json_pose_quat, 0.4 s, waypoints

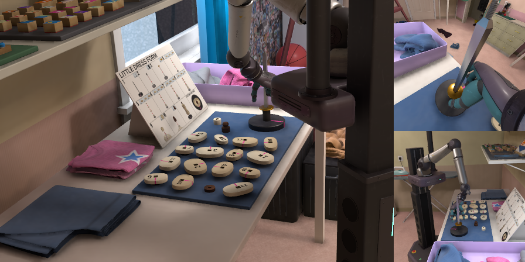R 576 -52 119, 39 -10 -91, -26 -97 0, 49, tips 15 3 125, 15 90 126, 6 44 67, -10 43 59, -22 41 53. Base. Camera -1131 863 783, 87 -33 -37, -38 -92 -7
{"arm": {"position": [0.576, -0.052, 0.119], "rotation": [0.027, 0.970, -0.129, 0.205], "gripper": 0.049, "thumb": [0.015, 0.003, 0.125], "index": [0.015, 0.090, 0.126], "middle": [0.006, 0.044, 0.067], "ring": [-0.010, 0.043, 0.059], "little": [-0.022, 0.041, 0.053]}, "base": [0.000, 0.000, 0.000]}

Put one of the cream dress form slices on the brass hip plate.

{"arm": {"position": [0.572, -0.052, 0.203], "rotation": [-0.026, 0.971, 0.119, 0.207], "gripper": 0.052, "thumb": [0.015, 0.000, 0.125], "index": [0.015, 0.092, 0.125], "middle": [0.006, 0.044, 0.074], "ring": [-0.010, 0.040, 0.065], "little": [-0.022, 0.039, 0.059]}}
